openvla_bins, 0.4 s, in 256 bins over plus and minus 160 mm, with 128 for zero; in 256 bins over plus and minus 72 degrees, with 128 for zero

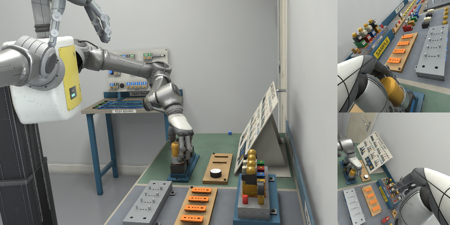R -214 -174 839, 8 97 24, 93 -16 33, 104, tips 9 -10 133, 25 112 135, 7 113 135, -11 113 131. L 33 153 1263, -5 98 17, -51 -17 84, 41, tips 14 -21 134, 26 -78 135, 6 -78 135, -11 -47 60. Base. Camera 535, -8 -97 -24

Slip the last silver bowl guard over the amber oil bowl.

128 128 128 128 128 128 255 128 128 128 128 128 128 128 128 128 128 128 128 128 130 129 128 128 128 65 129 134 130 129 125 128 127 125 129 128 128 128 128 128 128
